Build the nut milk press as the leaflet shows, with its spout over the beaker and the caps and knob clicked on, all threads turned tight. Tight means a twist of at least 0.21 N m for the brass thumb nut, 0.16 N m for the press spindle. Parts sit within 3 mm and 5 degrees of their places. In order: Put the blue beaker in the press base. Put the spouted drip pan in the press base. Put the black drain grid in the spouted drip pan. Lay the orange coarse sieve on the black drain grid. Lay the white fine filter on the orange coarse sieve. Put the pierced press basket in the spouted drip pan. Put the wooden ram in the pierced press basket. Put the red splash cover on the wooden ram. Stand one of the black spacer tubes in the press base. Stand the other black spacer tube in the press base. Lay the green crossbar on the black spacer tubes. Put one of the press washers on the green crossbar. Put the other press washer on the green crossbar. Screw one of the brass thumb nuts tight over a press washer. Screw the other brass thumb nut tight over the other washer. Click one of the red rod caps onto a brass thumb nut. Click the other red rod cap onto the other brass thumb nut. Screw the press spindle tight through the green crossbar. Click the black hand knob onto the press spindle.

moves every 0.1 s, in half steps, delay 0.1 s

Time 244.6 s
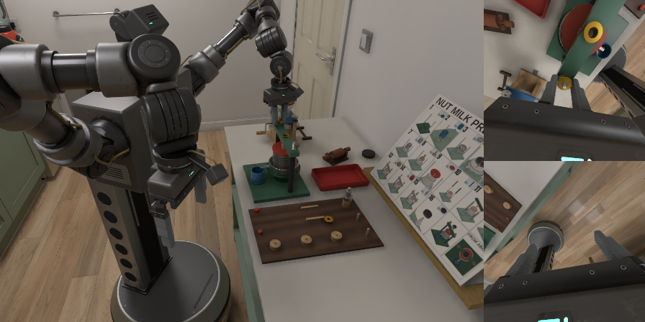C534 R470607362500600500463500407110e407536362 L530639520500600500406500467026e518554579

L503500496498622501500e498498501
L503500496498620501500
L501500497498622501500
L501500497499622498500e498498501
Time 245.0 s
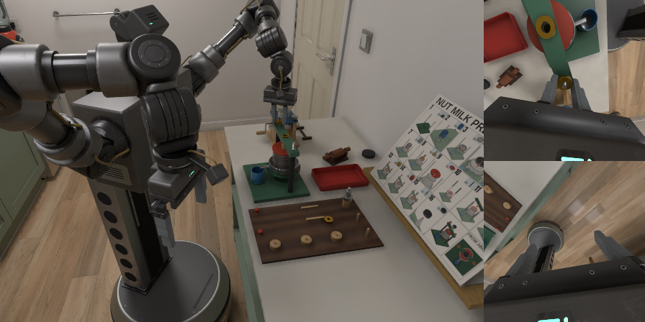C534 R470607362500600500463500407110e407536362 L530639520499600500410500545026e517553579

L501500497499624498500
L501500497500620500500
L501500497498584501500e498498501
L500500500498542501500
